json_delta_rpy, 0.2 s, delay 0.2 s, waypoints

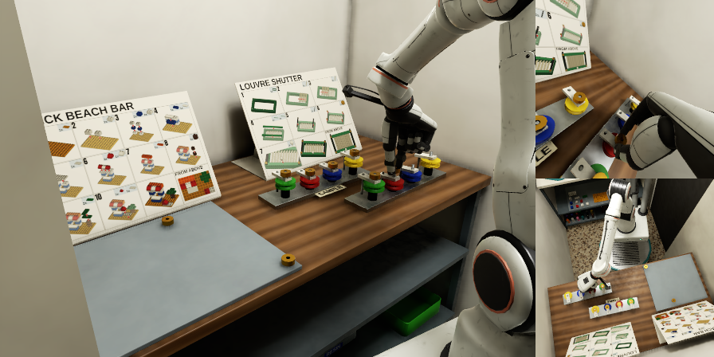R 598 -287 908, 1 0 -100, 37 -93 0, 9, tips 21 45 177, 22 87 178, 9 64 89, -14 60 80, -31 60 72. Base. Camera -155 471 1330, 81 -41 -41, -45 -89 -1

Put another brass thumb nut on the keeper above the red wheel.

{"arm": {"position": {"x": 0.0, "y": 0.0, "z": -6.0}, "rotation": {"roll": -0.2, "pitch": 0.1, "yaw": 0.7}, "grip": 0.00, "thumb": {"thumb_x": 0.9, "thumb_y": 11.4, "thumb_z": -2.8}, "index": {"index_x": 1.3, "index_y": -11.0, "index_z": -3.0}, "middle": {"middle_x": -0.1, "middle_y": 0.0, "middle_z": -0.1}, "ring": {"ring_x": -0.1, "ring_y": -0.5, "ring_z": 0.3}, "little": {"little_x": 0.9, "little_y": -0.6, "little_z": 0.3}}, "base": {"forward": -0.1, "left": -0.2, "turn_left": 0.0}}
